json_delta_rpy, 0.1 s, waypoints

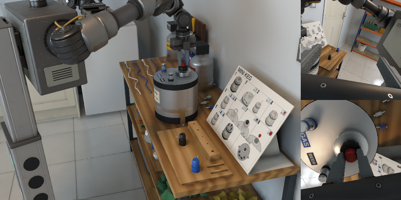R 643 -58 267, 0 -1 -100, 98 -21 0, 24. L 376 230 487, -4 -99 -11, -100 3 7, 110. Camera -233 -1286 833, 44 78 -45, 86 -51 -5

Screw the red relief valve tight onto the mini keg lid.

{"right": {"position": {"x": -0.5, "y": -0.3, "z": 0.0}, "rotation": {"roll": 0.2, "pitch": 0.0, "yaw": -1.3}, "grip": 0.16}, "left": {"position": {"x": 0.0, "y": -0.7, "z": 0.2}, "rotation": {"roll": 0.0, "pitch": 0.0, "yaw": 0.4}}}
